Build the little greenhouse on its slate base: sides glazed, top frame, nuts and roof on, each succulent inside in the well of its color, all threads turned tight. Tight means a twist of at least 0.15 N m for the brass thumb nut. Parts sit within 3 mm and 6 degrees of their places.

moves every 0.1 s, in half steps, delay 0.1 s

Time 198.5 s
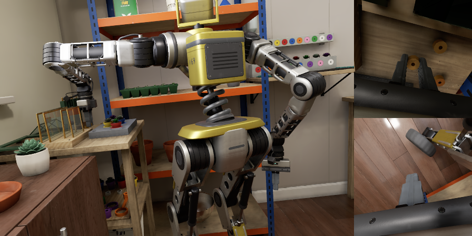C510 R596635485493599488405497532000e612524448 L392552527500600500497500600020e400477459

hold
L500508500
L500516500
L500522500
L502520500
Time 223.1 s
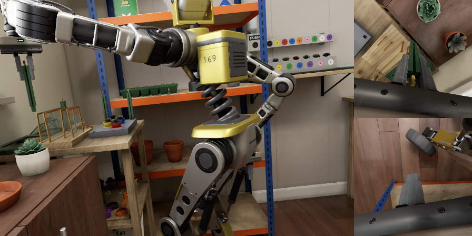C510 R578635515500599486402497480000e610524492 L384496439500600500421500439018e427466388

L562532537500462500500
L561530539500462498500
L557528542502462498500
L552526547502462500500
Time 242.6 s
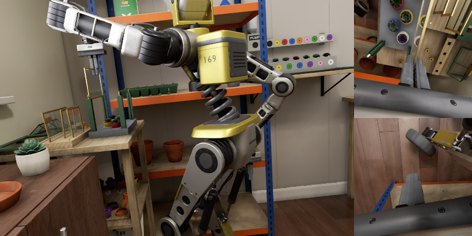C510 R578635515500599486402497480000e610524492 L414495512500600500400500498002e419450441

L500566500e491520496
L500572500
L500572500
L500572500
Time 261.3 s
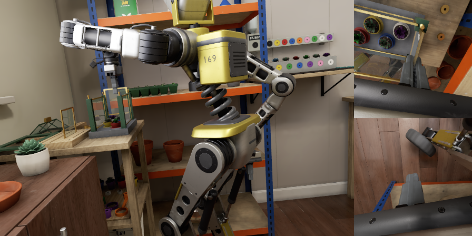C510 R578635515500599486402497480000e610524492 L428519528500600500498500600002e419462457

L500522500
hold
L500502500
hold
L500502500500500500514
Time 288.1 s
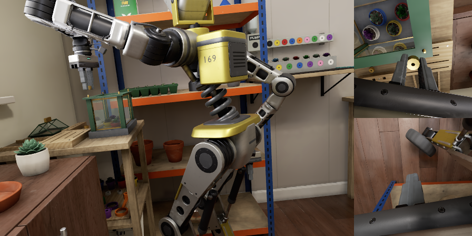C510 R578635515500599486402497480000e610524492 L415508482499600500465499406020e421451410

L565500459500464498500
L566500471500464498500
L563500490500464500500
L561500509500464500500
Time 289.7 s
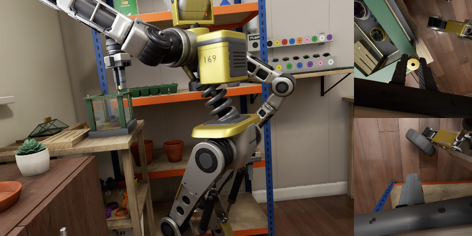C510 R578635515500599486402497480000e610524492 L447511481500600500574500433020e427440413

L492502489
L484506483
L487510486
L495512495498500500500
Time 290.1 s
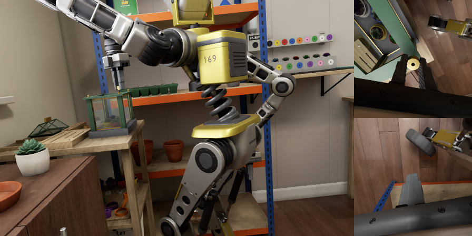C510 R578635515500599486402497480000e610524492 L445512479500600500574500433020e426441411

L500512500
L500512500
L500508500
hold
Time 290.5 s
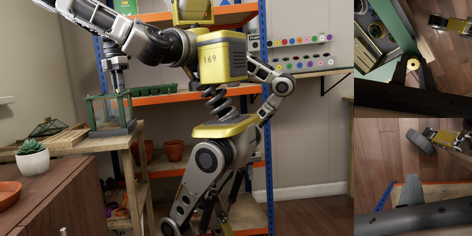C510 R578635515500599486402497480000e610524492 L444514478500600499574500433020e426442411

hold
L500502500500544500504
L500502500500590500500
L500502500500606500500e489518498
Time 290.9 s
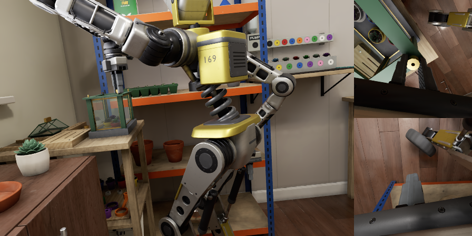C510 R578635515500599486402497480000e610524492 L444515478500600500558500418020e425443411

L500502500500608500500
L500502500500608500500
L500502498500606498500e492518500
L500502498498606500500
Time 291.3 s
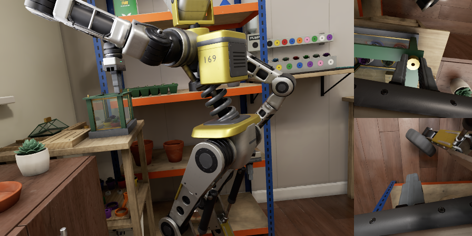C510 R578635515500599486402497480000e610524492 L444515478500600500481500402021e423448411

L500502500498608500500
L500502500500608500500
L500502498500608500500e494516499
L500502498500608500500
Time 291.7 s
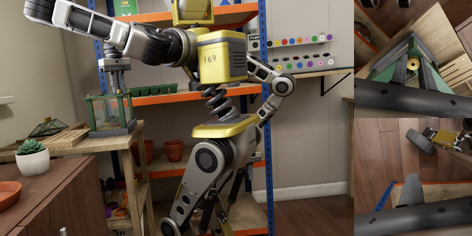C510 R578635515500599486402497480000e610524492 L444515478500600500416500446021e421452411

L500502500498606500500e494510501
L500502500498606500500
L500502500498608500500
L500502498500608500500e496512499
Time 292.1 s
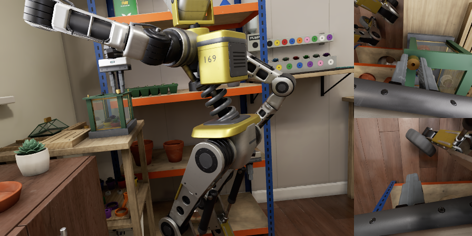C510 R578635515500599486402497480000e610524492 L444515478499600500401499513021e420454411

L500502498500608498500
L500502500498608500500
L500502500498606500500e494512503
L500502500500606500500
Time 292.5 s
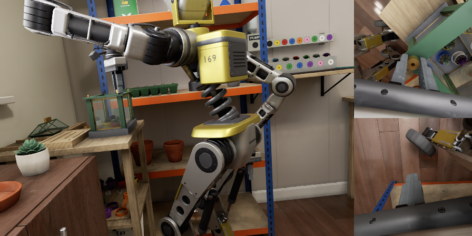C510 R578635515500599486402497480000e610524492 L444515478499600500441499581021e418457411

L500502500500608498500
L500502500498608500500e496508503
L500502500500608500500
L500502500500608500500
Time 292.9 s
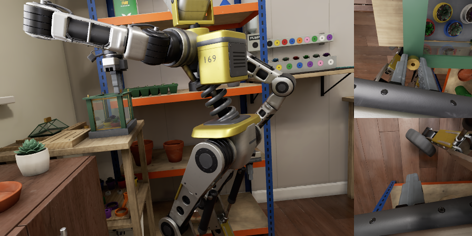C510 R578635515500599486402497480000e610524492 L445515478500600500527500596021e417460411

L500502500500606500500e496510503
L500502500498606500500
L500502500498608500500
L500502500500608500500e498508502
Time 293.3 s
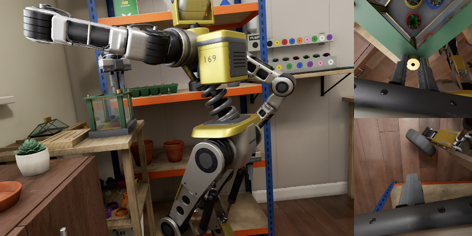C510 R578635515500599486402497480000e610524492 L445515478500600500583500556021e417462412

L500502500500600500500
L500502500500564500500
hold
hold
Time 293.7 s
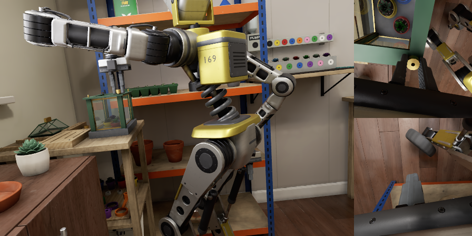C510 R578635515500599486402497480000e610524492 L444515478500600500600500491021e416464412

hold
L500502500500454500510
L500502500500410500500e504488499
L500500500500392500500
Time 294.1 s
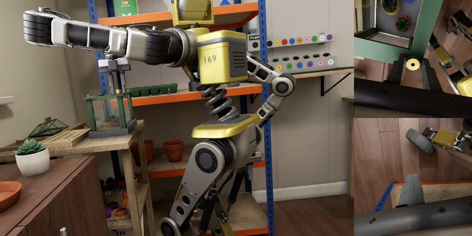C510 R578635515500599486402497480000e610524492 L444515478500600500599500513031e416464412

L500498500500392500500
L500498500500392500500e504486497
L500500500500392500500
L500500500500392500500
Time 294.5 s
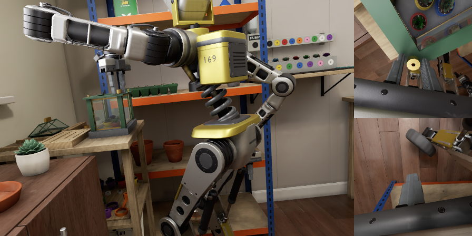C510 R578635515500599486402497480000e610524492 L444515478500600500566500575031e417461411

L500500500500392500500e504488497
L500500500502392500500
L500500500502394500500
L498500500500394500500e506486499
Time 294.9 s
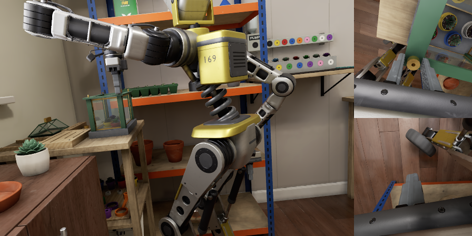C510 R578635515500599486402497480000e610524492 L445515478500600500492500600031e418459411

L498500502500392500500
L500498502500392500500
L502500498500392500500e506484499
L500500498500392500500
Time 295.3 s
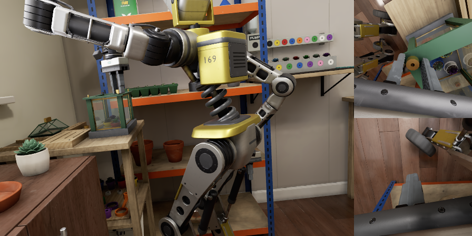C510 R578635515500599486402497480000e610524492 L444515478500600500416500555031e419457411

L500500500500392500500
L500500500500392500500e506484501
L500500500500392500500
L500500500500394500500
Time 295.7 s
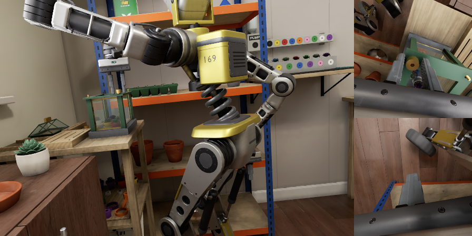C510 R578635515500599486402497480000e610524492 L444515478500600500403500477031e420453411

L500500500500394500500e508484500
L500498500500392502500
L502498500500392500500
L500500500500392500500e508482500
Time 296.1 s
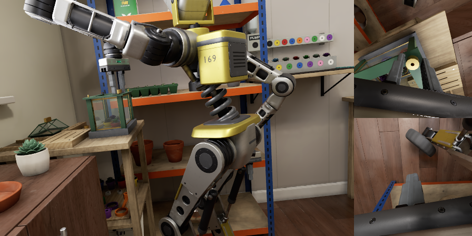C510 R578635515500599486402497480000e610524492 L444515478500600500449500414031e422450410

L498500500500392500500
L500500500500392500500
L500500500500392500500e511480502
L500500500500392500500
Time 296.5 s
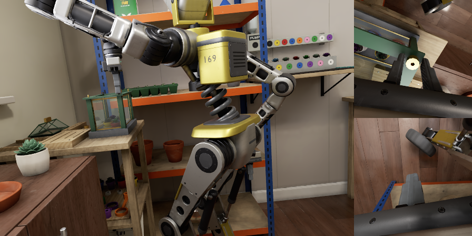C510 R578635515500599486402497480000e610524492 L444515478500600500528500404031e423447410

L500500500500400500500
L500500500500438500500
L500500500500478500500
hold
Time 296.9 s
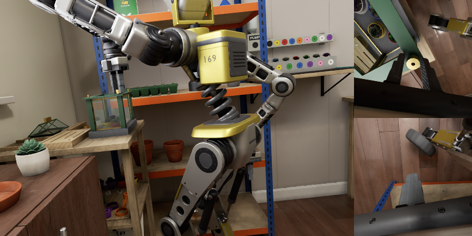C510 R578635515500599486402497480000e610524492 L444515478500600500576500435031e425443411

hold
L500500500500546500485e498504500
L500500500500590500500
L500500500500606500500
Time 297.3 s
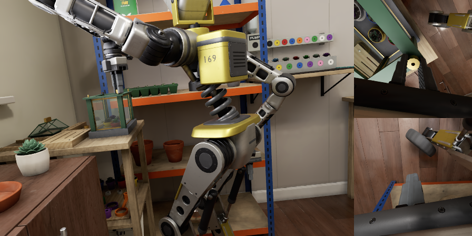C510 R578635515500599486402497480000e610524492 L444515478500600500559500419020e425443411

L500500500500608500500
L500500500498608500493e492514502
L500500500498608500504
L502500500500608500500
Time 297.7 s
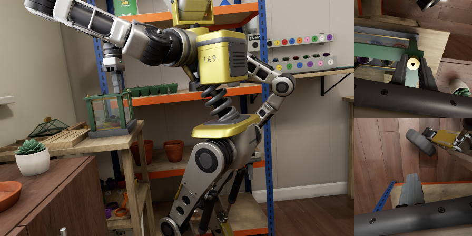C510 R578635515500599486402497480000e610524492 L444515478500600500493500400021e423448411

L500502498500608500500e494514499
L500502498500608500500
L500502500498608500500
L500502500498608500500
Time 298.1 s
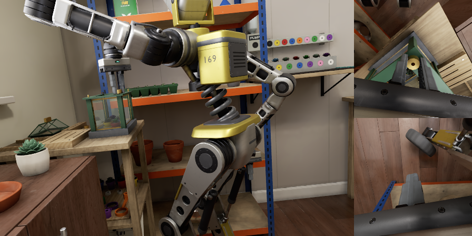C510 R578635515500599486402497480000e610524492 L444515478500600500423500436021e421451410

L500502500498608500500e492514502
L500502498500608500500
L500502498500608500500e498508500
L500502498498608500500
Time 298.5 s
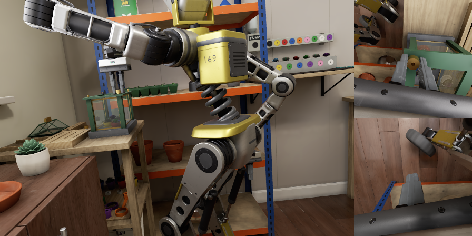C510 R578635515500599486402497480000e610524492 L444515478499600500401499512021e419455411

L500502500498608500500
L500502500498608500500
L500502500500608500500e496512501
L500502500500608498500
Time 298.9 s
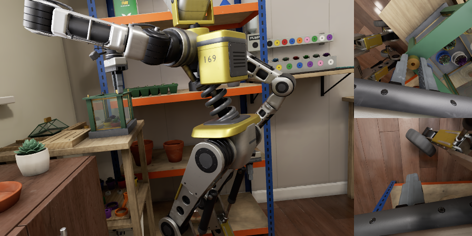C510 R578635515500599486402497480000e610524492 L444515478499600500449499586021e418457411

L500502500498608498500
L500502500500608500500e496512501
L500502498500608500500
L500502500500608500500
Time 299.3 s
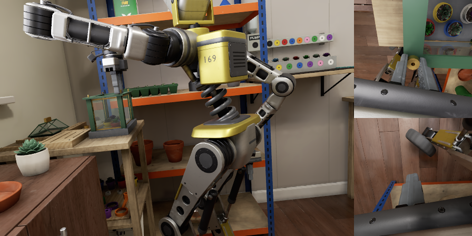C510 R578635515500599486402497480000e610524492 L445515478500600501527500596021e417460411

L500502500498608500500e496508503
L500502500498608500500
L500502500500608500500
L500502500500608498500e498506502
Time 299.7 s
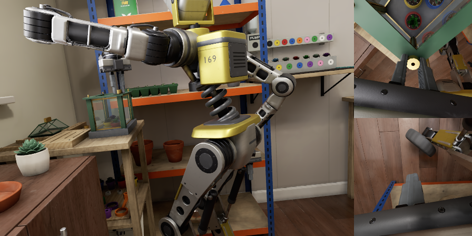C510 R578635515500599486402497480000e610524492 L445515478500600500588500547021e417462412

L500502500498602500500
L500502500500564500500
hold
hold
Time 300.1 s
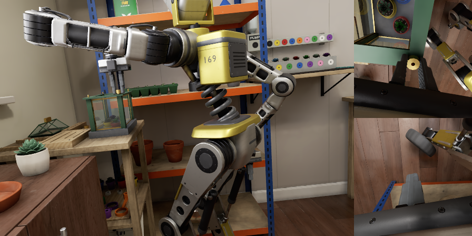C510 R578635515500599486402497480000e610524492 L444515478500600500599500490021e416464412

L500502500500500500500
hold
L500502500500492500510
L500502500500454500500
L500502500500414500500
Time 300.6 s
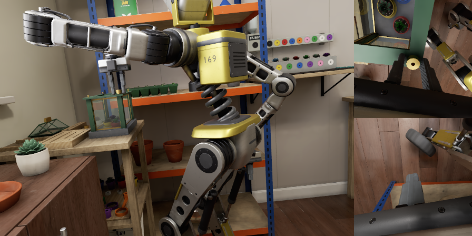C510 R578635515500599486402497480000e610524492 L444515478500600500600500496031e416464412

L500500500500396500500e504486499
L500500500500392500500
L500498502500392500500
L500500502500392500500e504488499
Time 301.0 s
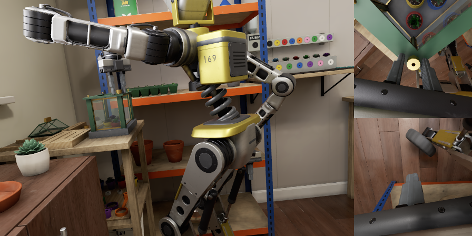C510 R578635515500599486402497480000e610524492 L444515478500600500574500567031e417462411

L500500500500392500500
L500498500500392500500
L500498500500392500500e504486497
L500500500500392500500
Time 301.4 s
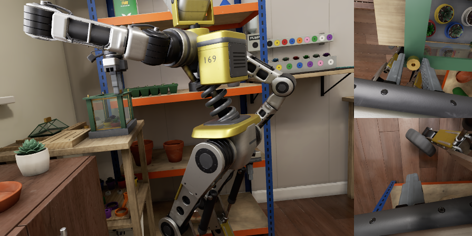C510 R578635515500599486402497480000e611524492 L444515478500600500513500599031e417460411

L500500500500392500500
L500500500500392500500e506486497
L500500500500392502500
L500500500500392502500
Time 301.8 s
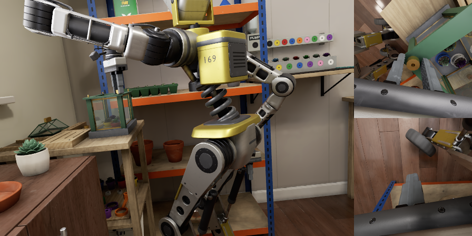C510 R577635515500599486402497480000e610524492 L444515478500600500429500571031e418457411

L500500500500392500500e506484497
L500500500500392500500
L500500500500392500500
L500500500500392500500e506486497
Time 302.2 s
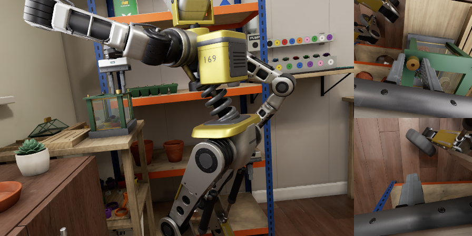C510 R578635515500599486402497480000e610524492 L444515478500600499400500498031e420454411

L500500500500392500500
L500500500500392502500
L500500500500392502500e508482498
L500500500500392500500
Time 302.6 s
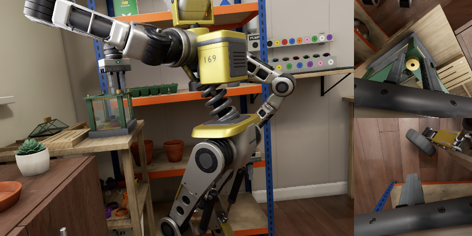C510 R578635515500599486402497480000e610524492 L444515478500600499426499433031e421451411

L500498500500392500500
L500500500500392500500e510482500
L500500500500392500500
L500500500500392500500
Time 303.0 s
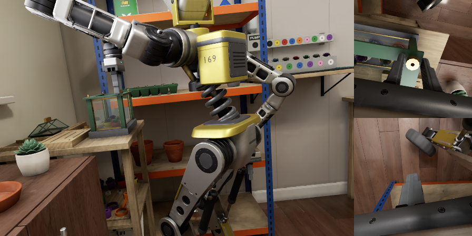C510 R577635515500599486402497480000e610524492 L444515478500600499498499400031e423448411

L500500500500392500500e510478500
L500500500500400500500
L500498500500438502500
L500500500500478500500
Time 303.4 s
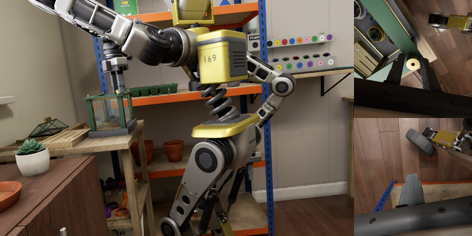C510 R578635515500599486402497480000e610524492 L444515478500600500573500432031e425443411

hold
hold
L500500500500546500485
L500500500500590500500
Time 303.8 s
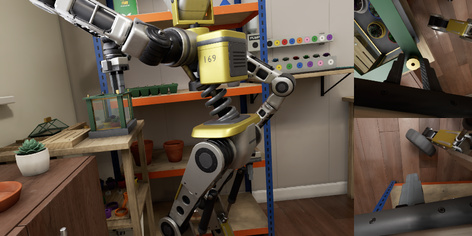C510 R578635515500599486402497480000e610524492 L444515478500600500573500432030e425443411

L500500498500606500500e492518500
L500500500500608500500
L500500500500608500493
L500500500500608500504e492516502
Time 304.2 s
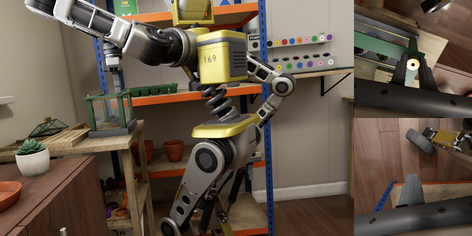C510 R578635515500599486402497480000e610524492 L444515478500600500513500401021e423447411

L500500500500608500500
L500500500500608500500
L500500500500608500500e494514501
L500502500500608500500
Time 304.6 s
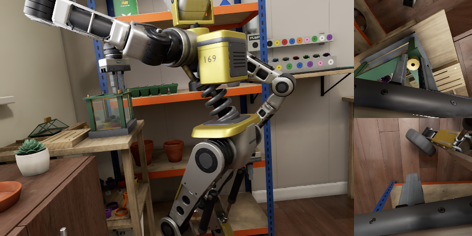C510 R578635515500599486402497480000e610524492 L444515478500600500437500422021e421451411

L500502500500608500500
L500502498500608500500e496512499
L500502498500608500500
L500502500500608500500
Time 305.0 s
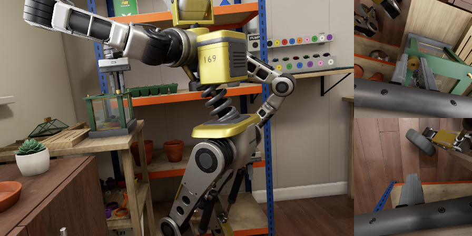C510 R578635515500599486402497480000e610524492 L444515478500600500400500492021e420454411

L500502500498608500500
L500502500498608500500e494510503
L500502500500608500500
L500502500500608500500
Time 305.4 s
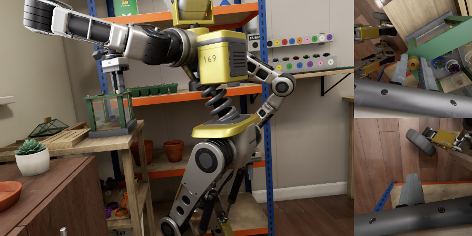C510 R578635515500599486402497480000e610524492 L444515478499600500425499567021e418457411

L500502500500608498500e498508500
L500502500498608498500
L500502500500608500500
L500502500500608500500
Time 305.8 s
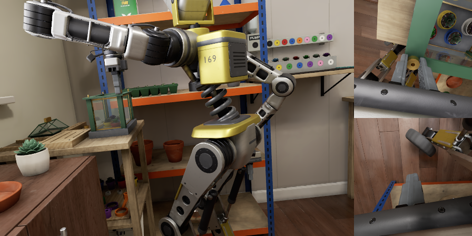C510 R578635515500599486402497480000e610524492 L444515478500600500497500600021e418459411

L500502498500608500500e498508500
L500502500500608500500
L500502500500608500500
L500502500498608500500
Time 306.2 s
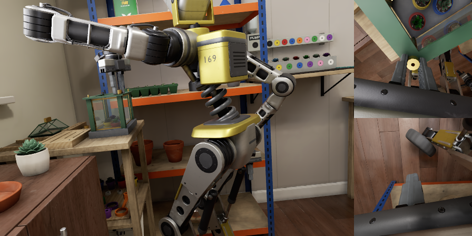C510 R578635515500599486402497480000e610524492 L444515478500600501570500571021e417462411

L500502500498608500500e496506503
L500502500500602500500
L500502500500564500500
hold
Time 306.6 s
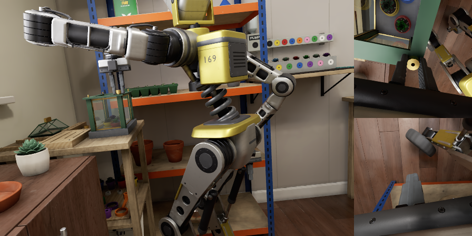C510 R578635515500599486402497480000e610524492 L444515478500600500600500494021e416464412

L500502500500504500500
hold
hold
L500502500500454500510
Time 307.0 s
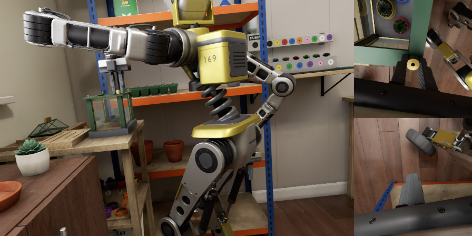C510 R578635515500599486402497480000e610524492 L444515478500600500599500489021e416464412

L500502500500408500500e504488499
L500502500500392500500
L500500500500392500500
L500500500500392500500
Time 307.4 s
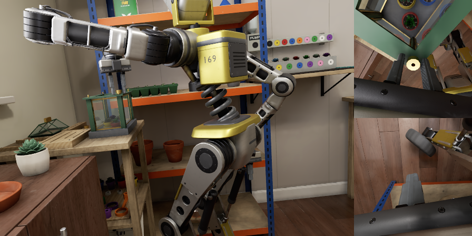C510 R578635515500599486402497480000e610524492 L444515478500600500586500550031e417463412

L500498500500392500500e504486497
L500498500500392500500
L500500500500392500500
L500500500500392500500e506486497
